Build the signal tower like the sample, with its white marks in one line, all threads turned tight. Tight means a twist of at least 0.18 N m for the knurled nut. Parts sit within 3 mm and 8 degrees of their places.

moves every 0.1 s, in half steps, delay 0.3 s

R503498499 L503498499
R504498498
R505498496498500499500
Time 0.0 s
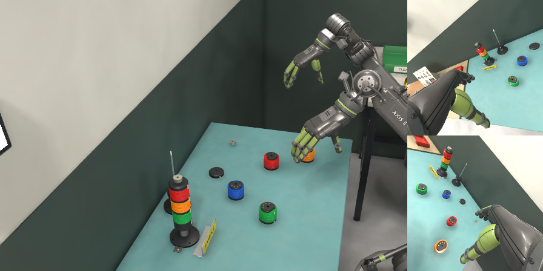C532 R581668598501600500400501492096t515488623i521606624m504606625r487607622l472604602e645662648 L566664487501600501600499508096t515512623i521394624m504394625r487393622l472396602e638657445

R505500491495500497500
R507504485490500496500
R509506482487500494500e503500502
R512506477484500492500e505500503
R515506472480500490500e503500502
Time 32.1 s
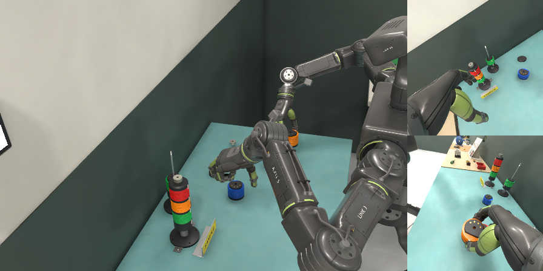C532 R568715588529591469426500433049t515515624i524579625m507579625r490541557l478541552e643654627 L512675477509598519590501456082t515502624i524405626m506404626r490459566l479461559e548652385

R419448467499524502500
R419448467500526500500
R421446465500526500500e444458480
R419446464499526502500e440458475
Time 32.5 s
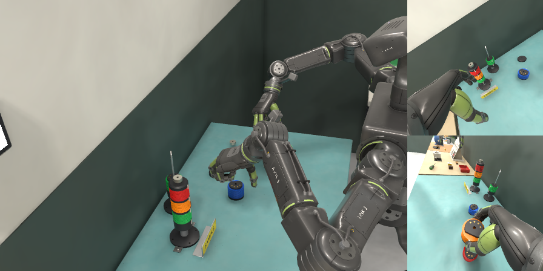C532 R549704580522591464414500448049t515515624i524579625m507579625r490543556l478542551e632648626 L512675477509598519590501456082t515502624i524405626m506404626r490459566l479461559e548652385

R419448464499526502500e441458470 L503498499
R419450464500526500500e439458465
R418456466502526501500e436458458
R414464464501526503500e435462453
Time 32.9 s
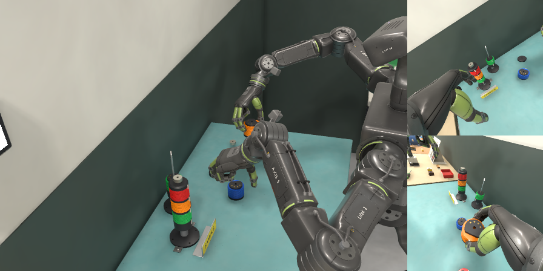C532 R530693573515590460406500466049t515515624i524579625m507579625r490543555l478542551e619640622 L512675476509598519590501456082t515502624i524405626m506404626r490459566l479461559e548652385

R413472462499526502500e432466446
R411478461500528500500
R409484460500530500500
R408486462499530502500
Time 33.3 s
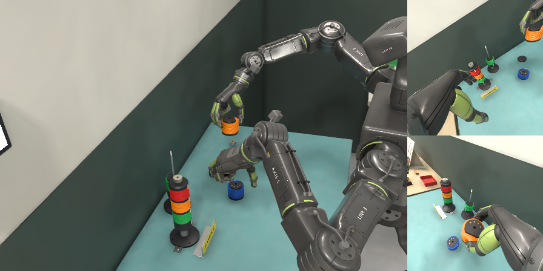C532 R511684565507591458401500485049t515515624i524579625m507579625r490543555l478542551e605631613 L512675476509598519590501456082t515502624i524405626m506404626r490459566l479461559e548652385

R410488463499528502500
R410488463500528500500
R416490465502528501500e434526424
R423492469502524501500e442538427
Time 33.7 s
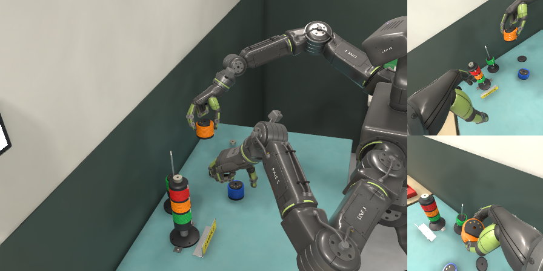C532 R490681556498590458400500507049t515515624i524579625m507579625r490543555l478542551e590626598 L511675476509598519590501456082t515502624i524405626m506404626r490459566l479461559e548652385

R443494479499518502500t503530493
R465494485499514502500
R486496496
hold
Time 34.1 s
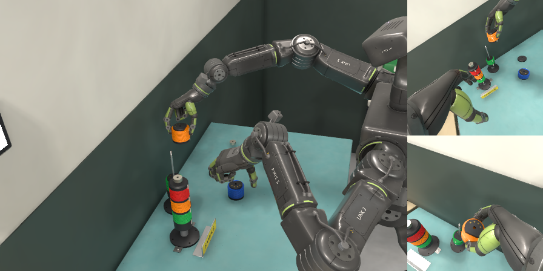C532 R471679549490591459403500525049t515515624i524579625m507579625r490543555l478542551e576630581 L511675476509598519590501456082t515502624i524405626m506404626r490459566l479461559e548652385

R503498502
hold
R502498497
R497500482503500499500
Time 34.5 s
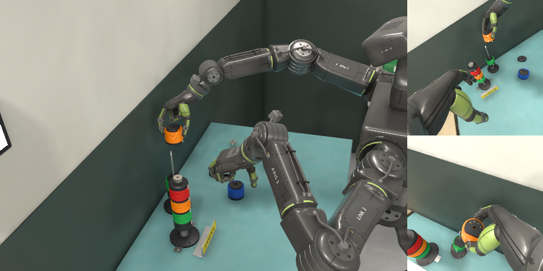C532 R467679547488591460404500529049t516515624i524579625m507579625r490543555l478542551e572633575 L512675476509598519590501456082t515502624i524405626m506404626r490459566l479461559e548652385

R492502467505502496500e480522464
R489510460505502496500e475532456
R490516463505502496500e478534456
R495524478e484532473
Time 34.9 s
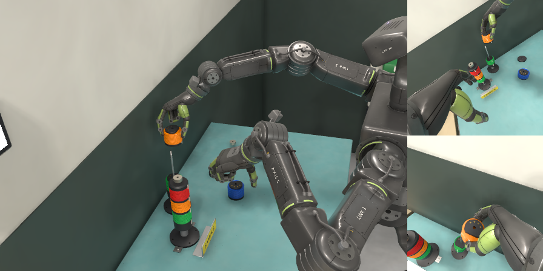C532 R466679545488591461404500529049t516515624i524579625m507579625r490543555l478542551e571633573 L512675477509598519590501456082t515502624i524405626m506404626r490459566l479461559e548652385

R500528496e493526496
R504536505e495530509
R505544503e495532509
R504556500e495540509
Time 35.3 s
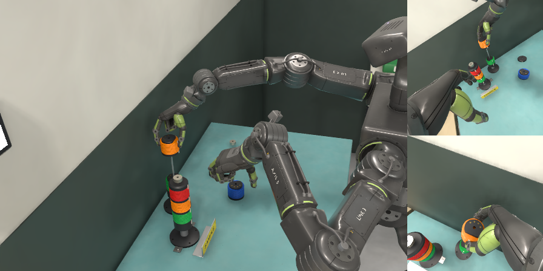C532 R464684538490593464405502530049t516515624i524579625m507579625r490543555l478542551e567639566 L511675476509598519590501456082t515502624i524405626m506404626r490459566l479461559e548652385

R503568499e496552507
R503572499e495560504
R502564501e497558501
R503544502e498542499
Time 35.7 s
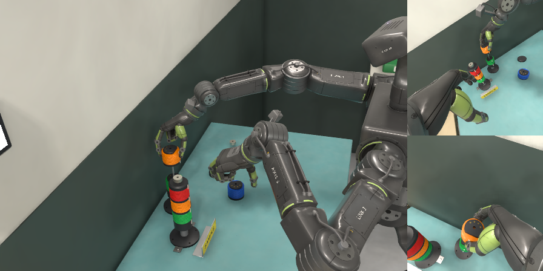C532 R464695539490593464405502530049t516515624i524579625m507579625r490543555l478542551e567646569 L512675476509598519590501456082t515502624i524405626m506404626r490459566l479461559e548652385

R503528502
R504518500
R504512500
R503508502
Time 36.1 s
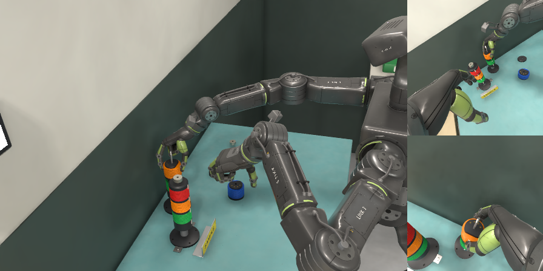C532 R464708539490593463405502530049t516514624i524579625m507579625r490543555l478542551e566657570 L512675476509598519590501456082t515502624i524405626m506404626r490459566l479461559e548652385

hold
hold
Rt502523496i498489499m499489498
Rt501508500i499496500m500496500
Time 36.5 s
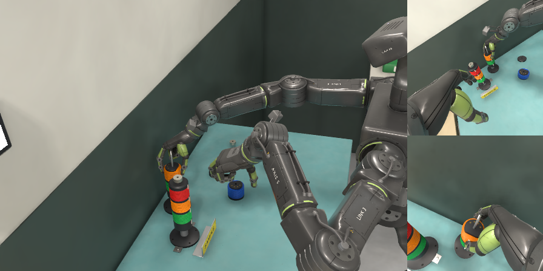C532 R464711539490593464405502530049t516514624i524579625m507579625r490543555l478542551e566660570 L512675476509598519590501456082t515502624i524405626m506404626r490459566l479461559e548652385

Rt500499500i500501500m500501500
Rt500497500i500503500m500503500
Rt500496500i500505500m500505500
Rt499484499i500517500m500517500r500498504l500498504
Ri500514500m500514500l500499503
Rt499490500i500509500r500498507l501498506
Rr500500504l501500503
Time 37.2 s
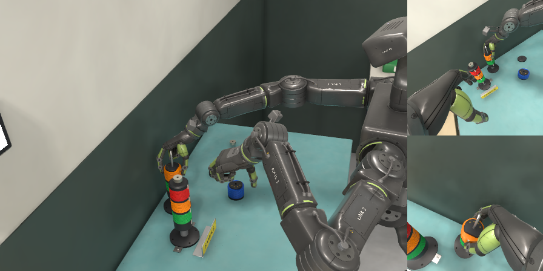C532 R464711539490593464405502530056t517511625i524582625m507582625r490543555l478542551e566660570 L512675476509598519590501456082t515502624i524405626m506404626r490459566l479461559e547652385

Rr500500503l500500503
Rt500501500r500500502l500500502
R504494500r500500502
R505492503r500500502
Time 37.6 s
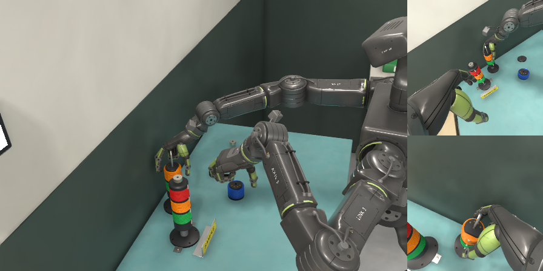C532 R464711539490593464405502530083t515497624i524596626m507596625r490541562l478540556e566660570 L512675476509598519590501456082t515502624i524405626m506404626r490459566l479461559e548652385

R508486517r500500502l501500501
R513478532
R521466553r500499501
R529454563l500499501
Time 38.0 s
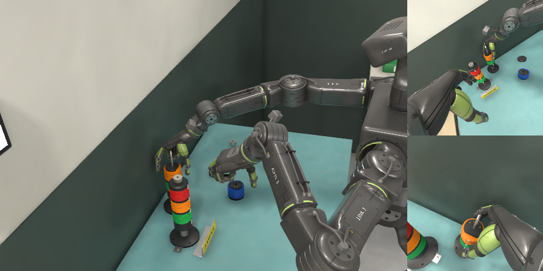C532 R464710539490593464405502530082t515498624i524595626m507596625r490541564l478540558e566659570 L512675476509598519590501456082t515502624i524405626m506404626r490459566l479461559e548652385

R540440560500502500500
R551430550503502499500
R562422541503502499500
R569418533504502498500
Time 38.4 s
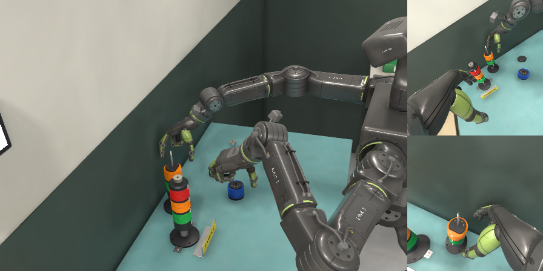C532 R469702550490593464405502531082t515498624i524595626m507596625r490540566l478539559e570656580 L512675477509598519590501456082t515502624i524405626m506404626r490459566l479461559e548652385

R575424535506504499500
R580432538506504499500
R588446540506504499500
R593456543507504497500e571466553
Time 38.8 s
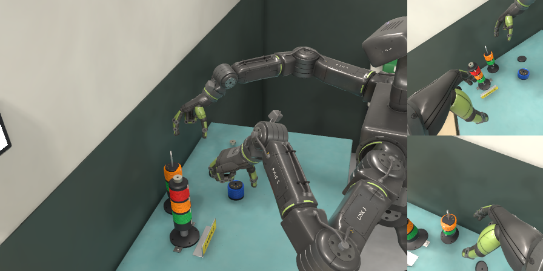C532 R482686559489594466406501533082t515498624i524595626m507596625r490540566l478539560e580646595 L512675476509598519590501456082t515502624i524405626m506404626r490459566l479461559e548652385

R596468546505504496500e577470550
R598476547505504496500
R601480546507506497500
R598480547507506497500
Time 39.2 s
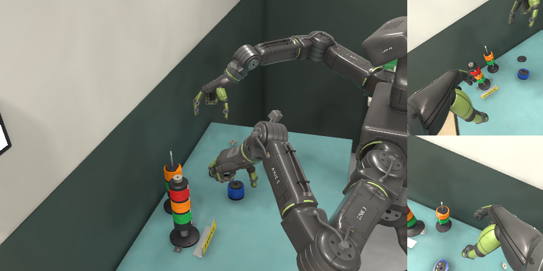C532 R501675568489595471407500536082t515498624i524595626m507596625r490540566l478539560e595637608 L512675477509598519590501456082t515502624i524405626m506404626r490459566l479461559e548652385

R600484548507504497500
R600488548507504497500
R596492546506504494500
R587498542506504494500e577508517
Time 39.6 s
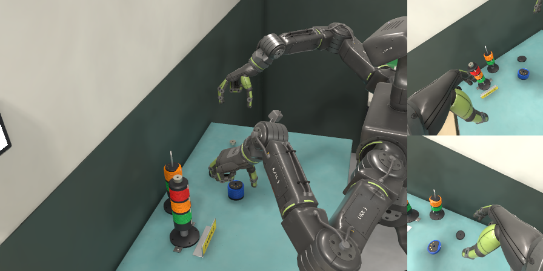C532 R522671578489596476409500541082t515498624i524595626m507596625r490540566l478539560e613635618 L512675476509598519590501456082t515502624i524405626m506404626r490459566l479461559e548652385

R565498531504504498500e564506511
R544500520503502499500
R521500511
R507498504501500498500
